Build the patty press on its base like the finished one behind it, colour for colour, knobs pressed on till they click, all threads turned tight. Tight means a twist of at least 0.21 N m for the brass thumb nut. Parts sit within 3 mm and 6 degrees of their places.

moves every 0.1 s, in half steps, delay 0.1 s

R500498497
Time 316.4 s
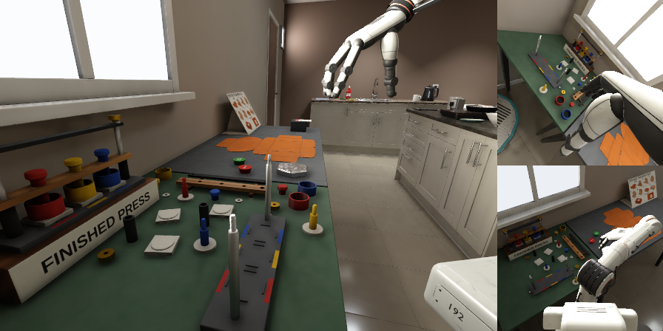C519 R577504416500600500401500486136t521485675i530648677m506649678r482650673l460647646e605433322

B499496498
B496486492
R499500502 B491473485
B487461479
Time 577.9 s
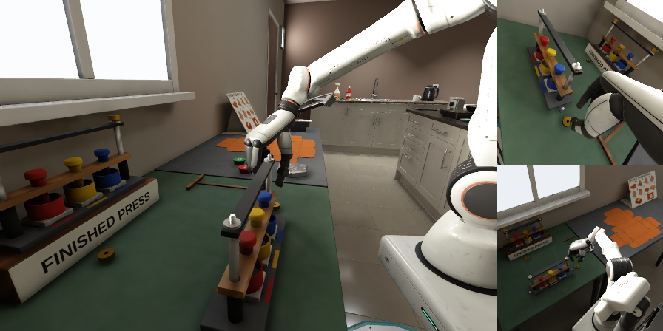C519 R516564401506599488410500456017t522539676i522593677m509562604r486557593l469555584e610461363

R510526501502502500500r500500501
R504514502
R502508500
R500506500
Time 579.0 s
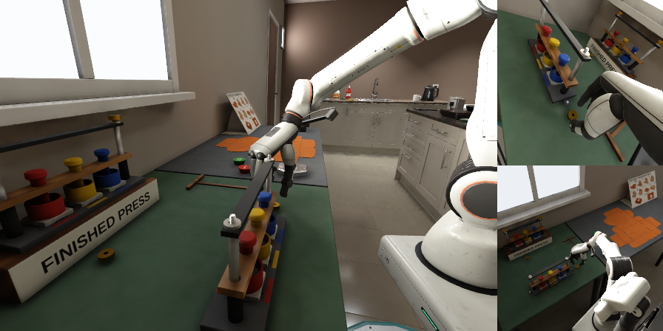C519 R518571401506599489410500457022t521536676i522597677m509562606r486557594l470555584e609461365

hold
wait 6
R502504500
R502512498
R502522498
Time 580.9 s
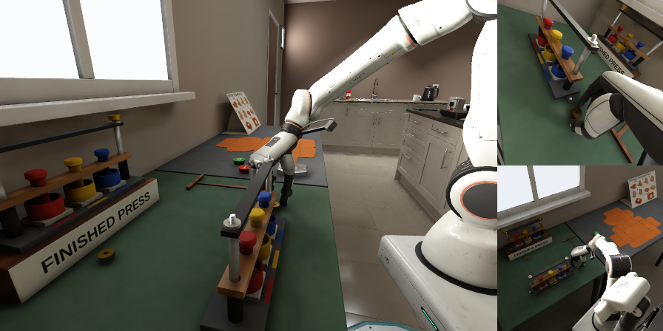C519 R518578401506599488410500457021t522537676i522597677m509562606r486557594l470555584e606461367

Rt500504500
Rt500503500i500497500
Rt499503500i499497500
Rt499503500
Rt500503500i500497500
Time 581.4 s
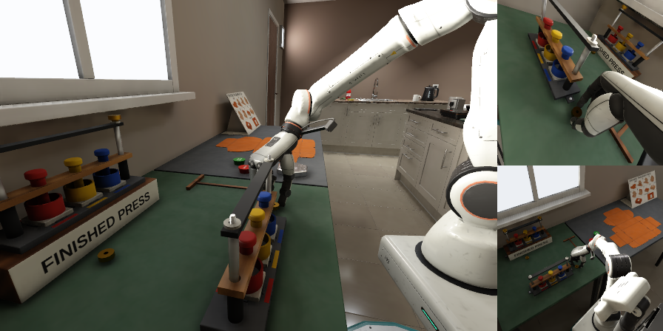C519 R518578401506599489410500457013t521543676i522593678m509562606r486557594l470555584e606461367

Rt500503500i500496500
Rt500498500i500499500
Rt500503499i500498499m500500499r500500499
Rt501507498i501495498m500500496r500500496l500501497
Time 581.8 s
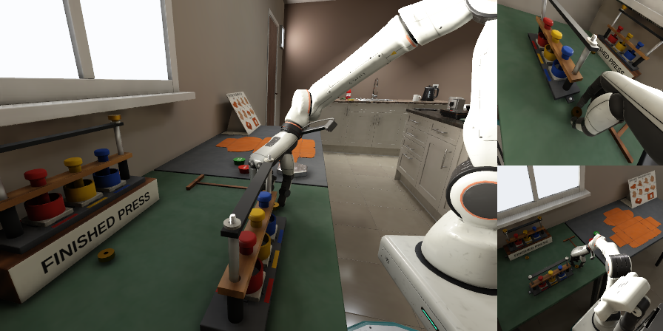C519 R518578401506599489410500457013t521543677i522592678m509562606r486557594l470555584e606461367

Rt501509498i501493498m500499495l501500496
Rm500500495r500500496l501501496
Rm500500495r500500496l501501496
Rm500500495r500500496
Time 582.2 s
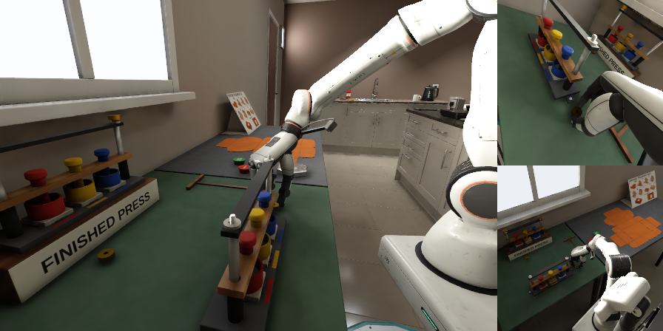C519 R518578401506599489410500457010t521545676i522591677m509562600r486557589l470556580e606461367

Rt501508498m500500496r500501496l500501497
Ri501493498m500500496r500501496l500501497
R502494500m500500496r500501496l500501497
R500486500m500500496r500501496l500501497
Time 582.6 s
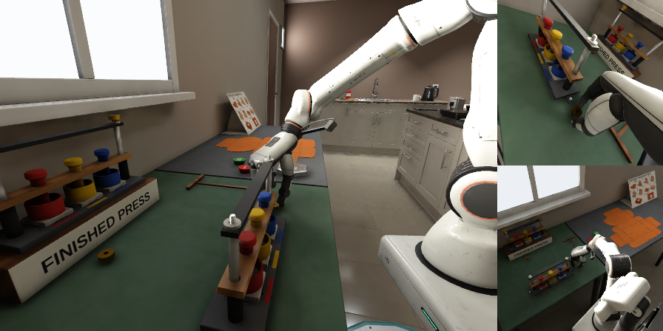C519 R518578401506599489410500457010t521545676i522591677m509562595r486558585l470558577e606461367

R500468498m500501496r500501497l500501497
R500450496
R500426492m500502498r499502498
R497408490
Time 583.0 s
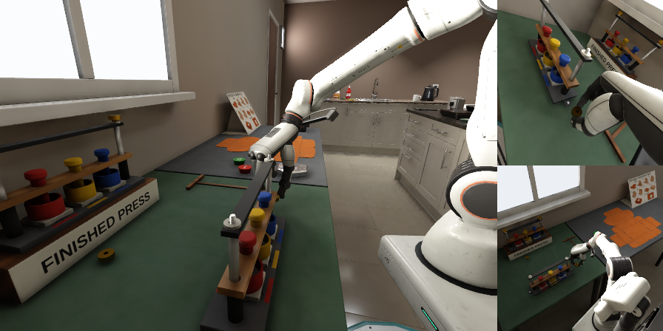C519 R518569400506599489410500457010t521545676i522591677m509563590r486559581l469559573e609461364

R495392486
R495384484
R495380482
R495388478
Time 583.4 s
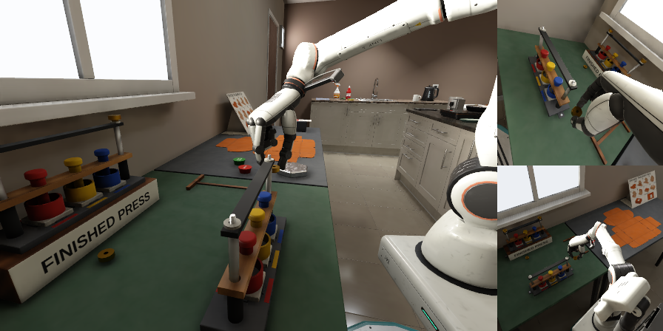C519 R517549398505599489410500457011t521545676i522591677m509564589r485560580l469559573e616460358

R488406465
R483430451
R482462443
R482486443
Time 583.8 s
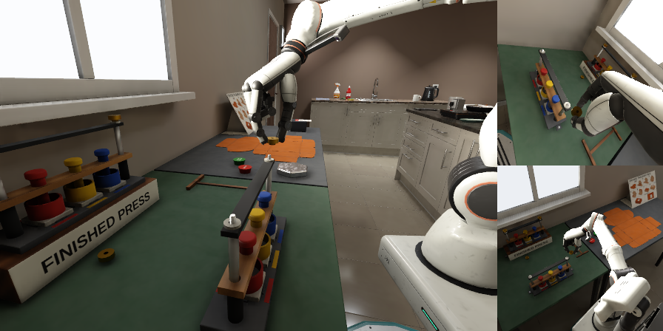C519 R514527389506599489410500457011t521545676i522591677m509564589r485560580l469559572e621460354

R487502459
R495508480
R500510494
R500510500
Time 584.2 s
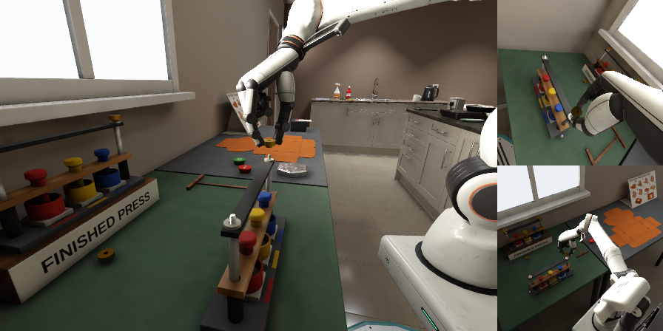C519 R511527381506599489410501457011t521545676i522591677m509564589r485560580l469559572e623460353

R500508500
hold
hold
hold
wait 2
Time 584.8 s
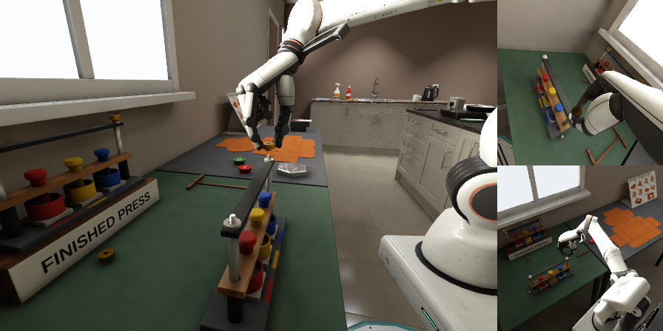C519 R511529381506599488410500457011t521545676i522591677m509564589r485560580l469559572e623460353

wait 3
R502500502
R502502502
R504506502500500498500
R504510502
R502512502
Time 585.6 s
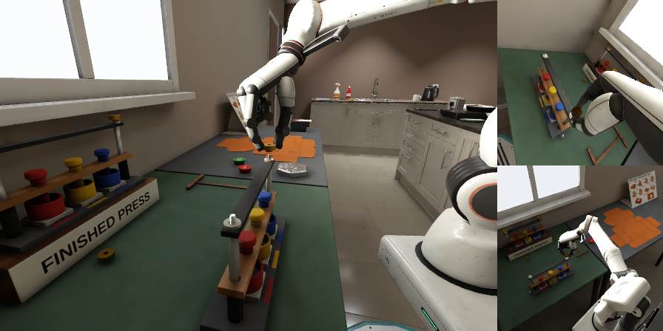C519 R512530381507599489410501457011t521545676i522591677m509564589r485560580l469559572e623460353

R500512500
R500512500
R502508500
R502504500
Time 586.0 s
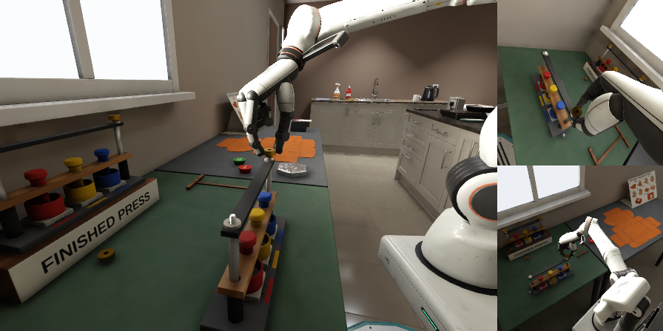C519 R512533382507599489410501457011t521545676i522591677m509564589r485560580l469559572e623460354

hold
R500500500
Rt502508498r500501499
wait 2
R502500500502500500500
R502500498504500502500
R502500498508500505500
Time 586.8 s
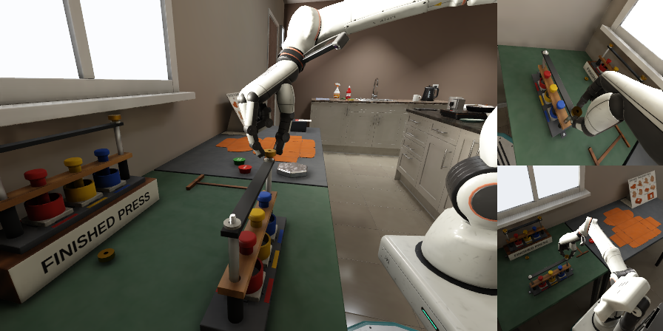C519 R512533382507599489410501457011t522545676i522591677m509564589r486561580l469559572e623460354

R502500496510500507500
R502498496510500507500
R500498496510500507500
R500500496508500505500
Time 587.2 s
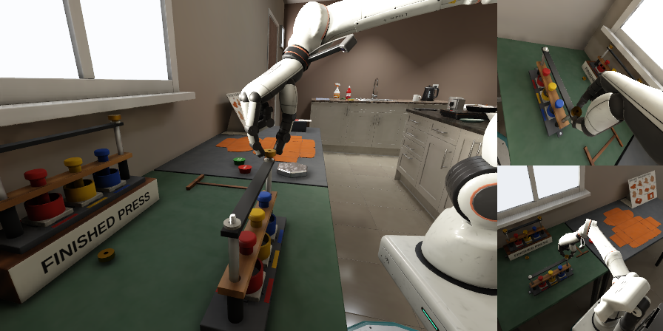C519 R512533381502600497410500457011t522545676i522591677m509564589r486561580l469559572e627461351

R500500496506500504500
hold
hold
Rt501507498i501493498m500500501r500500501l500500501
